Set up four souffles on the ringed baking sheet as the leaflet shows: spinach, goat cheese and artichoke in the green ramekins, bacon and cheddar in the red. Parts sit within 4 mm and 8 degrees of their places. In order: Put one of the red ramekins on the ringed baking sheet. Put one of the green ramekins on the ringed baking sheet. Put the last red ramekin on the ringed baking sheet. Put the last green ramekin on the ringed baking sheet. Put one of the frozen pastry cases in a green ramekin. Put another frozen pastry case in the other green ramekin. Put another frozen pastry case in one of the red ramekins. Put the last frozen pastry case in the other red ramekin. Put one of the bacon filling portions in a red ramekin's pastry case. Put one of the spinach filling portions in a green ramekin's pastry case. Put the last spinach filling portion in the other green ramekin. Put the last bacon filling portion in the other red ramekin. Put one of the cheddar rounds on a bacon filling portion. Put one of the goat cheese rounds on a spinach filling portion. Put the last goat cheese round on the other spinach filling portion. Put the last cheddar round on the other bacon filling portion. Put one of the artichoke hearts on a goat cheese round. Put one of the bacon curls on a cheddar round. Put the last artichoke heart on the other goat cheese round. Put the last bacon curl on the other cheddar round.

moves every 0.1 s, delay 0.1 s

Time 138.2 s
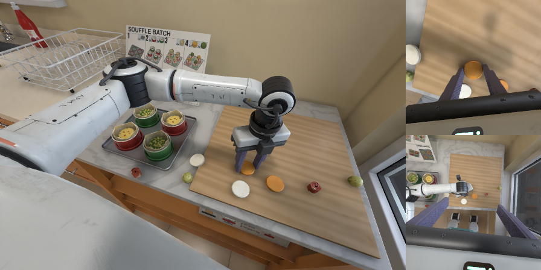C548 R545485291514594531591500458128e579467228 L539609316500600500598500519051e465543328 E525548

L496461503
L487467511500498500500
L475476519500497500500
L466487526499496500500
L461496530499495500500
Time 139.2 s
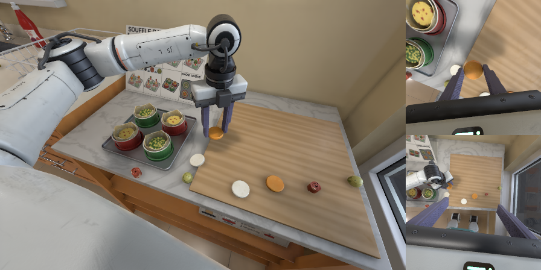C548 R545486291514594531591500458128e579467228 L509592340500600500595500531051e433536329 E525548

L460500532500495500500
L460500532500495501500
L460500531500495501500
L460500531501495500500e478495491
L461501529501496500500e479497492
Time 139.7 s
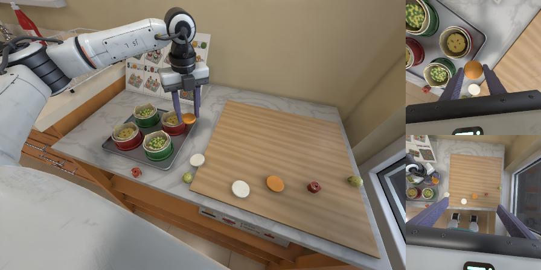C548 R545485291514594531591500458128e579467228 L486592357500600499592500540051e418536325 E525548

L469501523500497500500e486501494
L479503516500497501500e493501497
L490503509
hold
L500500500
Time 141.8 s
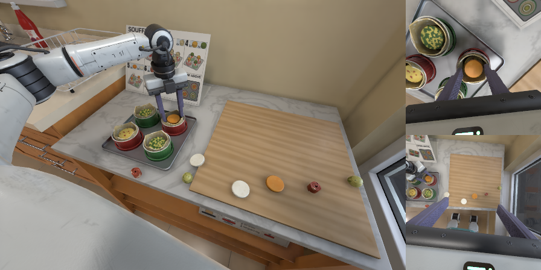C548 R545486291514594531591500458128e579467228 L475599366500600500590500544065e414538323 E525548

L525485470
L530493463
L533498461
L534500460e516499507
L534500460e520498508
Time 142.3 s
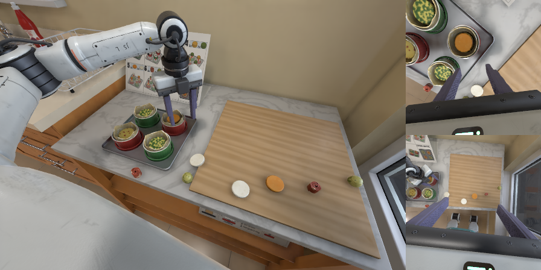C548 R545486291514594531591500458128e579467228 L490593348500600501590500544065e421537326 E525548

L534500460e523498507
L533500460
L533500461
L534500461
L534500460500500499500
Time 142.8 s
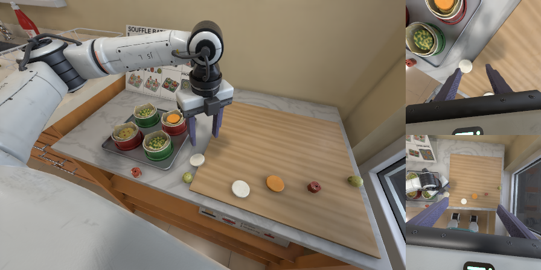C548 R545485291514594531591500458128e579467228 L509593326499600500590500544065e437536330 E525548

L534500460
L534500460
L533503461
L528514467
L522524474
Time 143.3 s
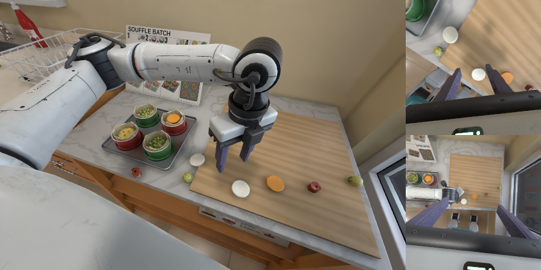C548 R545485291514594531591500458128e579467228 L527594305500600501590500544065e459537330 E525548

L512527485
L505523494
L501513499
L500505500
hold
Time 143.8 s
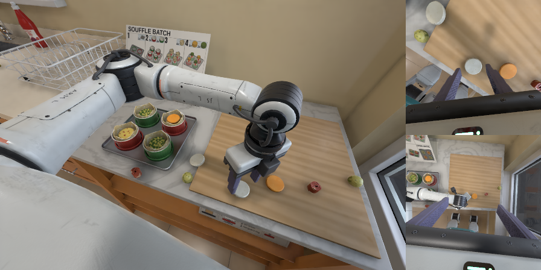C548 R545485291514594531591500458128e579467228 L532605299500600501590500544065e463542329 E525548

hold
L500508500500500500497
L500517500
L500518499
L500513499
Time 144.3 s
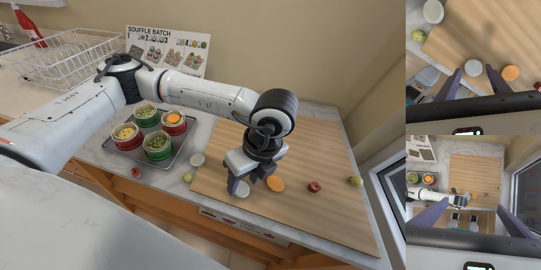C548 R545485291514594531591500458128e579467228 L532610299500600500590500544062e463545328 E525548

L500507500500500500497
hold
L501500500500500500497
hold
L500499500500500500497
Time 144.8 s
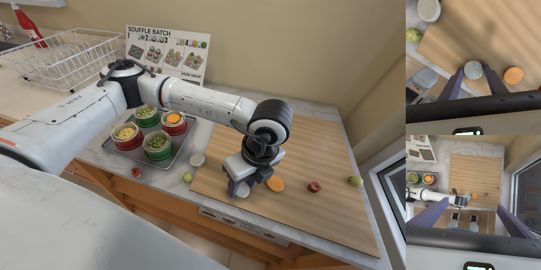C548 R545485291514594531591500458128e579467228 L532613299500600500590500544056e463546328 E525548

hold
L500500500500500500497
hold
L500500500500500500497
hold
L500498500
L500486500
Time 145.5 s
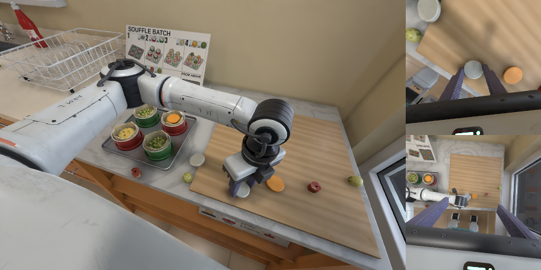C548 R545485291514594531591500458128e579467228 L532612299500600500590500544051e463545328 E525548

L500472500
L498463501
L494460504
L481468512
L466479519
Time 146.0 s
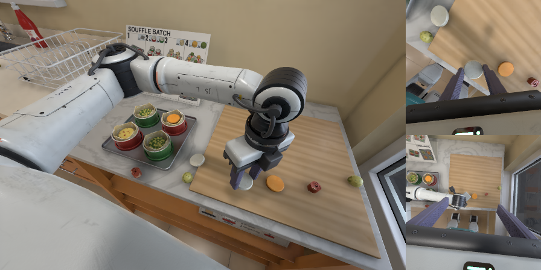C548 R545485291514594531591500458128e579467228 L530596300500600501590500544051e459536330 E525548

L456490524
L453497527e445498500
L452501527e443501496
L452501527e446500491
L452500527500501501500
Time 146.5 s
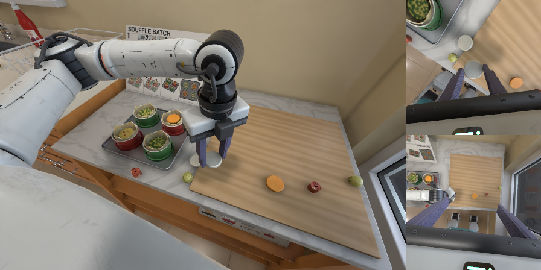C548 R545485291514594531591500458128e579467228 L505592314501600500590499544051e429536328 E525548

L452500528
L452500528
L452500528
L452500527
L454501526
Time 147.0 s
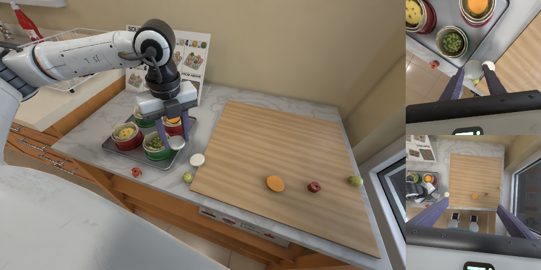C548 R545485291514594531591500458128e579467228 L479592329501600500590499543051e403537316 E525548

L463502521500500500500
L474503514
L487502507
hold
hold
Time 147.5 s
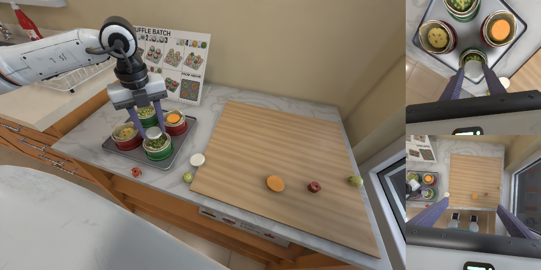C548 R545485291514594531591500458128e579467228 L464593337501600500590499543051e394537310 E525548

L500500500500500501500
hold
L500502500
L501508500
L501515500
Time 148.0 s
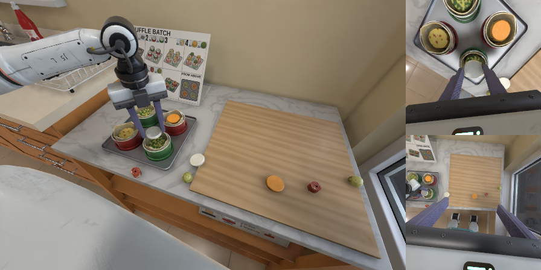C548 R545485291514594531591500458128e579467228 L464594337500600500590500543051e395538310 E525548

L500517500
L499516500
L500513500
L500509500500500500506
L500505500
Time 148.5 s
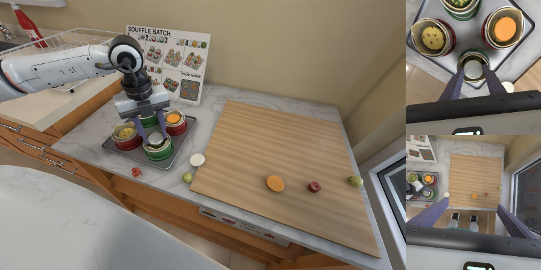C548 R545485291514594531591500458128e579467228 L464602337500600500590500543051e394540309 E525548

hold
L500500500
hold
hold
hold
hold
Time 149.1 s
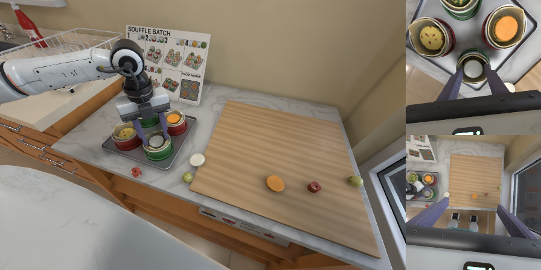C548 R545485291514594531591500458128e579467228 L464602337500600500590500543057e394540309 E525548

L501489500
L504478499500500499508
L514475495498497497500e507491507
L526478490497494495500
L537486486496492493500
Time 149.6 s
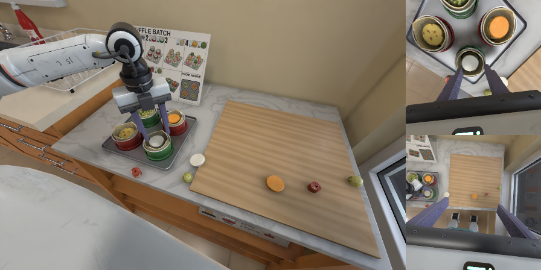C548 R545485291514594531591500458128e579467228 L470593335504600498588497547065e397537312 E525548

L544495483495491492500
L547501483495491491500
L546503484495491491500
L540511486496491492500
L532520489497493493500
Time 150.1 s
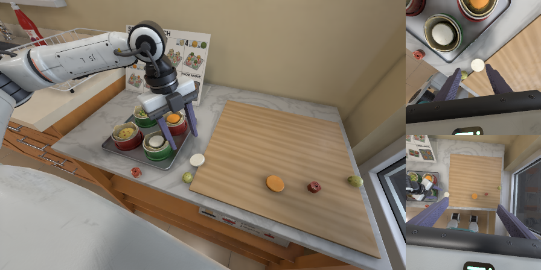C548 R545485291514594531591500458128e579467228 L494594326520598492578490562065e407540319 E525548

L519523493499496495500
L507520498500498497500e500504499
L501511499
L500503500
hold
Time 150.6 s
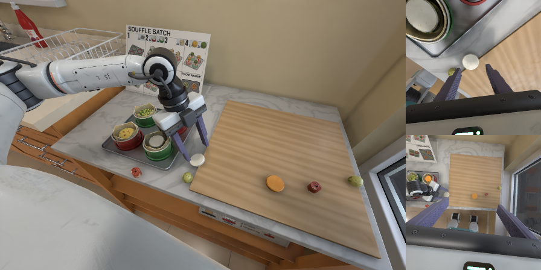C548 R545485291514594531591500458128e579467228 L499602325525596491575487565065e408542320 E525548

hold
L500509500500500500497
L500518500
L500522500
L500521500499500499500
L500516500500500499497
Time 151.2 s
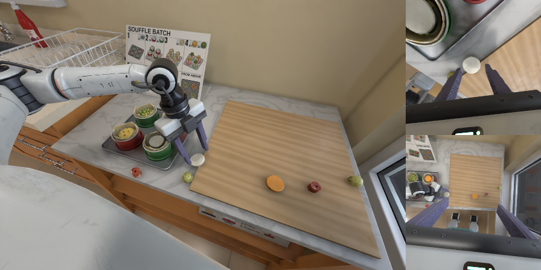C548 R545485291514594531591500458128e579467228 L499609324525596491575487565062e408546319 E525548

L499512500
L500506500500500500497
hold
L500500500500500500497
hold
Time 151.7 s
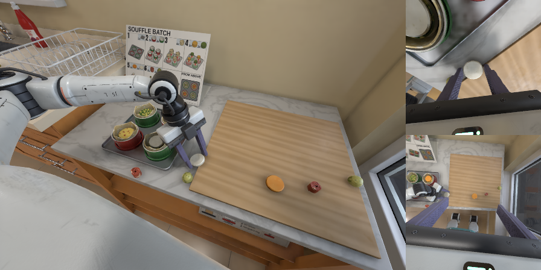C548 R545485291514594531591500458128e579467228 L499613325526596491575487565053e408547319 E525548

L500500500500500500497
hold
L500500500500500500497
hold
hold
L500486500
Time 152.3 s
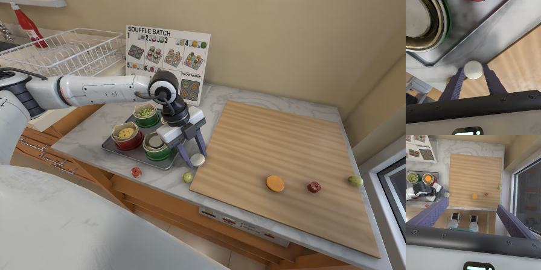C548 R545485291514594531591500458128e579467228 L499613325526596491575486565051e408547319 E525548

L500471500
L500461500
L497459502
L488463512501502502500
L477472523501504503500
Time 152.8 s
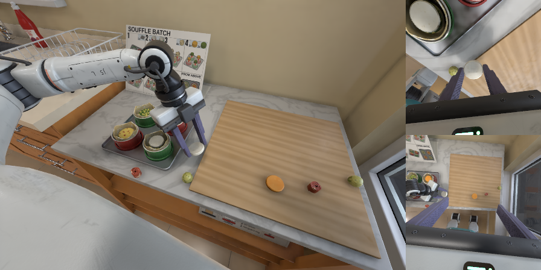C548 R545485291514594531591500458128e579467228 L497594327524597492575487564051e407540319 E525548

L468485531501505504500
L462496537502505505500
L459500539503506506500e489495493
L458501539503506506500e492493495
L459501539503506506500e495497496
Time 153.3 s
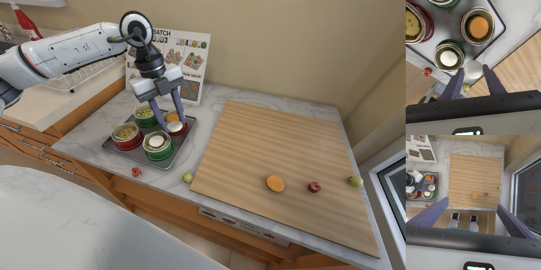C548 R545485291514594531591500458128e579467228 L476591346515599493583491556051e401537315 E525548

L459501540503505506500e497499498
L459501540503505506500
L459500540504506506500
L460501540504506506500
L462502538504505505500
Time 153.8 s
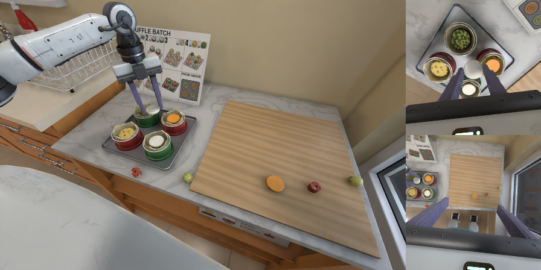C548 R545485291514594531591500458128e579467228 L454591368505600496589498546051e401537315 E525548

L470505530504504504500
L480507521503503503500
L490505511
hold
L500500500501500501500
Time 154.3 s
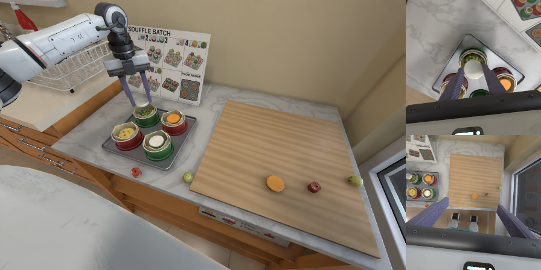C548 R545485291514594531591500458128e579467228 L444593377501600499591500542051e402537316 E525548

L500500500
L500501500
L500508500
L500516500
L500518500
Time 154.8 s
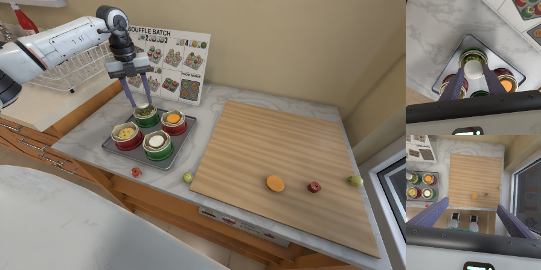C548 R545485291514594531591500458128e579467228 L444597377500600500591500542051e402538316 E525548

L500516500
L500512500
L500509500500499500506
L501505500
hold
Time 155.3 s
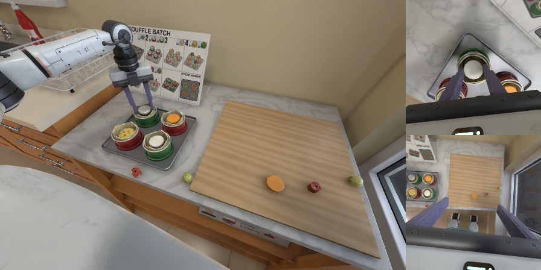C548 R545485291514594531591500458128e579467228 L444603377500600500590500543051e402540315 E525548

L500500500
hold
hold
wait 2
L502487499
L507476495500500500508
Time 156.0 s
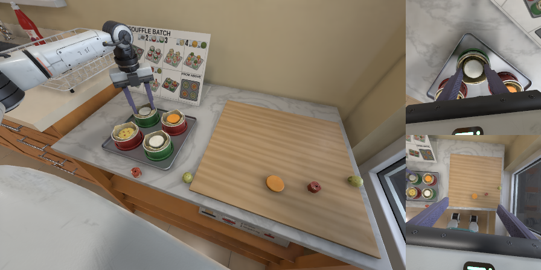C548 R545485291514594531591500458128e579467228 L444602377500600500590500543057e402539315 E525548

L521477487
L534485479
L541492474e508496506
L543497471e510496507
L544500470
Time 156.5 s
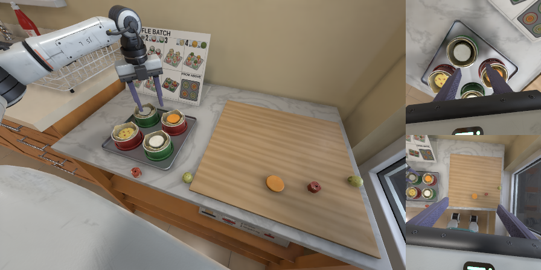C548 R545485291514594531591500458128e579467228 L459593367500600501590500543065e405537318 E525548

L544500471
L544500472
L544500471500499500500
L544500471
L544500471
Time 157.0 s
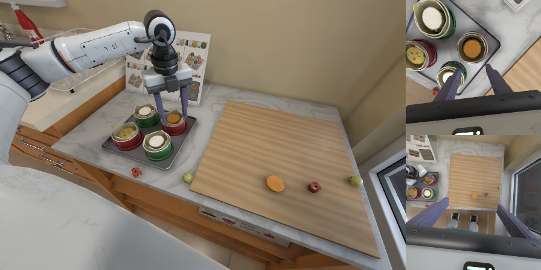C548 R545485291514594531591500458128e579467228 L484593351499600501590500543065e417538324 E525548

L544501471
L544500471
L544500471e536497509
L544500471
L544500472
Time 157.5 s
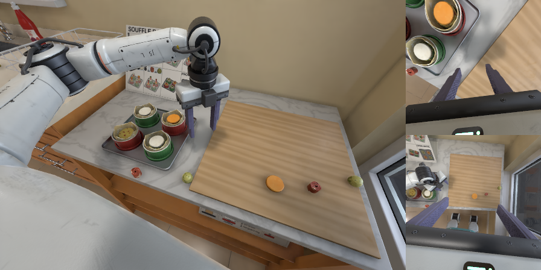C548 R545485291514594531591500458128e579467228 L508593335499600501590500543065e437537330 E525548

L544500472
L544500471
L544500471
L544500471
L544500471
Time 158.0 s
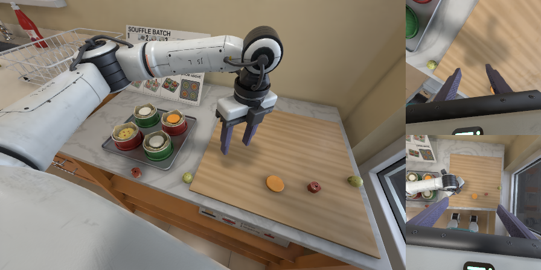C548 R545485291514594531591500458128e579467228 L533593320499600501590501543065e462537329 E525548

L544500471
L543503472500499499500
L537513476
L530523481
L517527489
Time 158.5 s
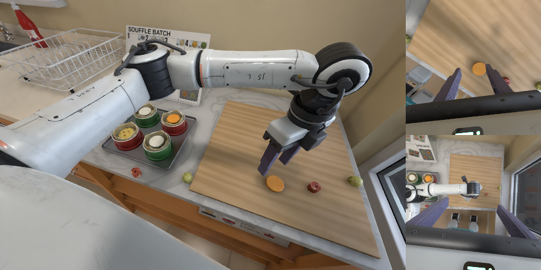C548 R545485291514594531591500458128e579467228 L555597305499600500590501544065e484538321 E525548

L507524496
L501514500
hold
hold
L500500500
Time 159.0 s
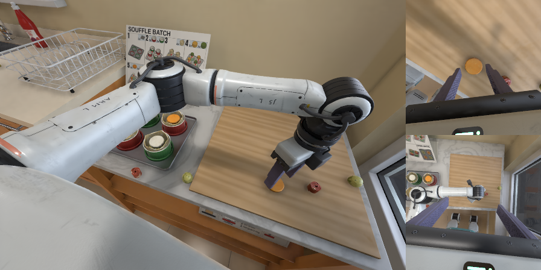C548 R545485291514594531591500458128e579467228 L558605303500600500590500544065e485542320 E525548

L500502500500500500497
L500509500
L501516500
L501517500
L500513500
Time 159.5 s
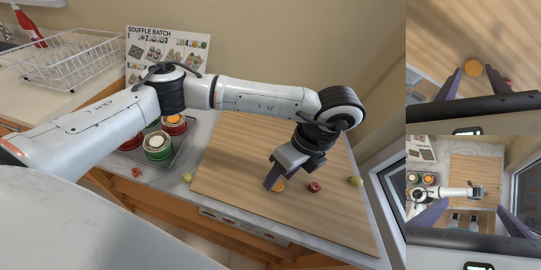C548 R545485291514594531591500458128e579467228 L558611303499600500590500544062e485544320 E525548

L500507501500500500497
hold
L500501500500500499497
hold
L500500500500500500497
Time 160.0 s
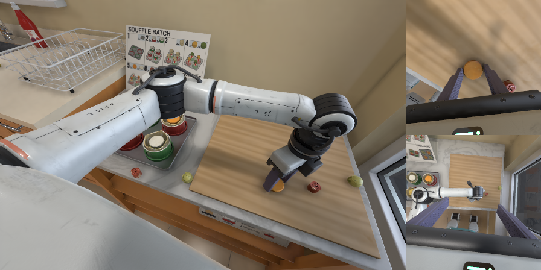C548 R545485291514594531591500458128e579467228 L558613303500600500590500544056e485545320 E525548

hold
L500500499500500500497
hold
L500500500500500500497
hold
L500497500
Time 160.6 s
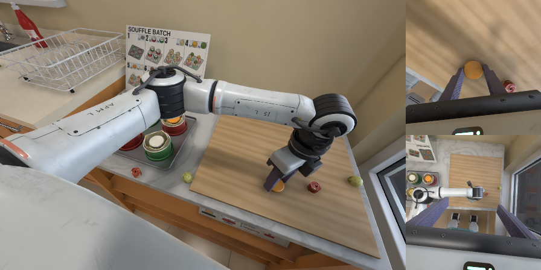C548 R545485291514594531591500458128e579467228 L558613303500600500590500544051e485545320 E525548

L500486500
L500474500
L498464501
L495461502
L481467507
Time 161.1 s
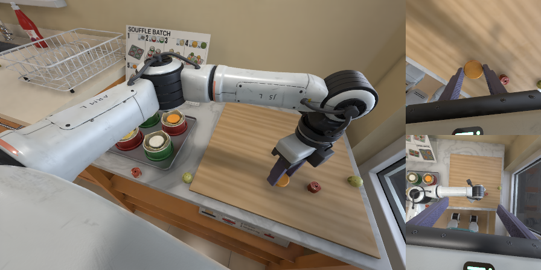C548 R545485291514594531591500458128e579467228 L557598304500600501590499544052e484538321 E525548

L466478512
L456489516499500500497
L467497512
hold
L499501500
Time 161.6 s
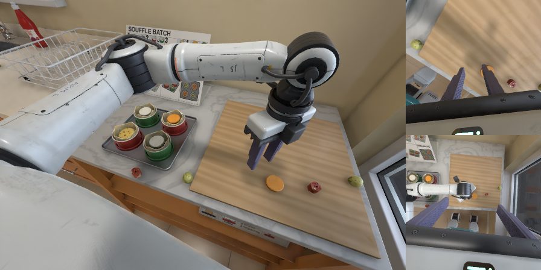C548 R545485291514594531591500458128e579467228 L542592309501600500590499544045e469536327 E525548

hold
hold
L509507497500500500520
L519515493
L528522490
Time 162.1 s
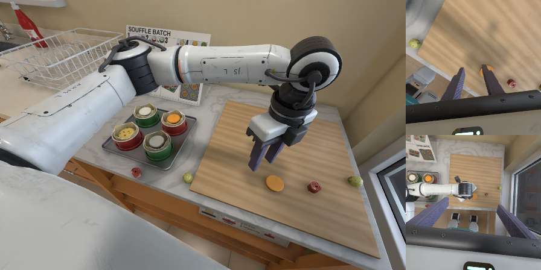C548 R545485291514594531591500458128e579467228 L546595308500600500590500544045e473537326 E525548

L532526489
L527523490
L518516494
L509508497
L503503499
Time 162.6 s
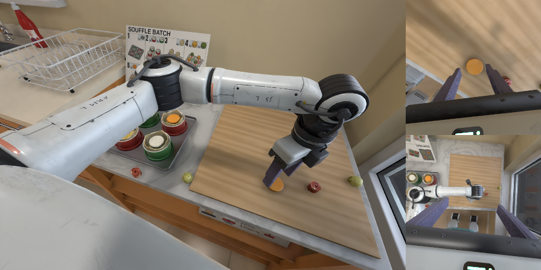C548 R545485291514594531591500458128e579467228 L557605304500600500590500544065e484542321 E525548

hold
hold
L500508500500500500497
L500517500
L501518500
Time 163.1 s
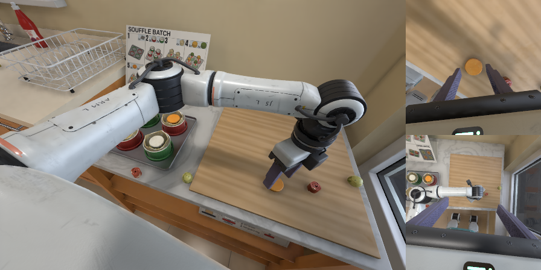C548 R545485291514594531591500458128e579467228 L558609304500600500590500544065e484543321 E525548

L501513500
L500507500500500500497
hold
L500500500500500500497
hold
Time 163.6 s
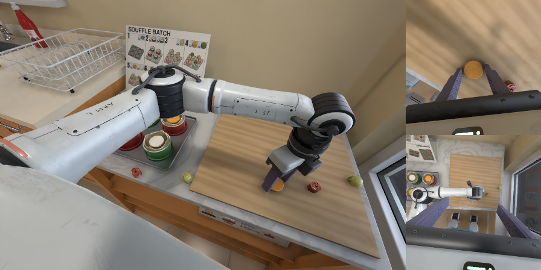C548 R545485291514594531591500458128e579467228 L558613304500600500590500544056e485545320 E525548

L500500500500500500497
hold
L500500500500500500497
hold
L500500500500500500497
hold
L500498500
L500487500
